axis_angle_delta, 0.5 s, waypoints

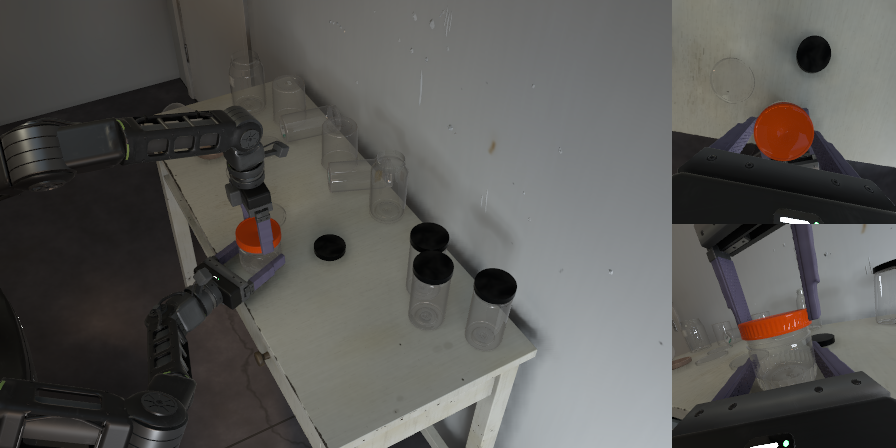R 660 78 29, 93 36 1, 36 -93 0, 86. L 652 74 93, 5 0 -100, -5 -100 0, 93. Camera 316 -895 1087, 34 64 -69, 88 -47 0

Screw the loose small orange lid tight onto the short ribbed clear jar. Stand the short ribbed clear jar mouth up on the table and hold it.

right position: 0.0 0.0 -0.1; rotation: -0.12 0.99 -0.05 0.2; gripper: 8.1
left position: 0.0 0.0 -0.8; rotation: 0.00 -0.01 -1.00 21.8; gripper: 8.8
